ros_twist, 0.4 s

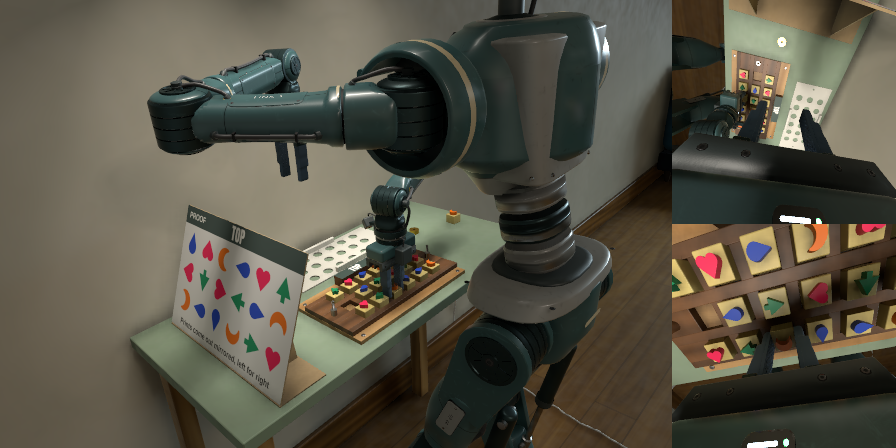R 272 24 37, 1 0 -100, -2 -100 0, 28. L 411 148 321, 0 1 -100, 100 -2 0, 46. Base. Camera -373 764 628, 68 -62 -40, -70 -71 -9

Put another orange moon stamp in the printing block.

right_twist: {linear: {x: 0.001, y: 0.000, z: -0.004}, angular: {x: 0.00, y: 0.00, z: 0.00}}
right_gripper: {position: 0.043}
left_twist: {linear: {x: 0.000, y: 0.000, z: 0.000}, angular: {x: 0.00, y: 0.00, z: 0.00}}
left_gripper: {position: 0.046}
cmd_vel: {linear: {x: 0.000, y: 0.000}, angular: {z: 0.000}}
